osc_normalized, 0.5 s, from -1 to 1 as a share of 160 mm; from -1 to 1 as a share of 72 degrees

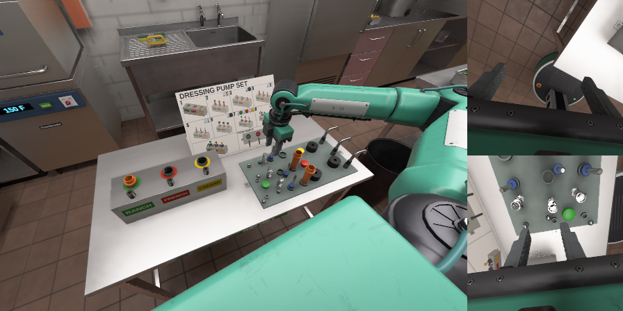R 478 -377 162, 0 1 -100, -100 8 0, 43. L 449 391 276, 0 0 -100, 26 -97 0, 110. Base. Head -27 48. Camera 124 -36 650, 59 -30 -75, -46 -89 0

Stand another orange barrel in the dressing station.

[-0.152, -0.658, -0.059, 0.000, -0.006, 0.001, 0.22, 0.000, -0.002, 0.001, 0.000, 0.000, 0.000, -1.00, 0.000, 0.000, 0.000, 0.000, 0.000]
